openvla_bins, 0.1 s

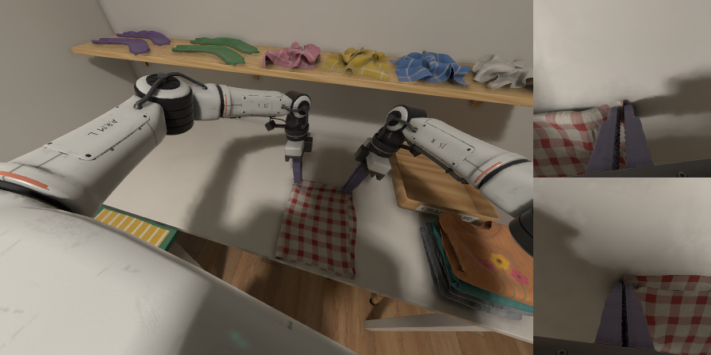R 273 39 601, -20 67 71, -28 66 -70, 3. L 112 3 633, 13 75 65, 31 -65 69, 7. Base. Head 24 49. Camera 1278, 0 -65 -76

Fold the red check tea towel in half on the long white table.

128 127 128 130 128 128 4 128 127 128 130 129 127 15 128 128 128 128 128
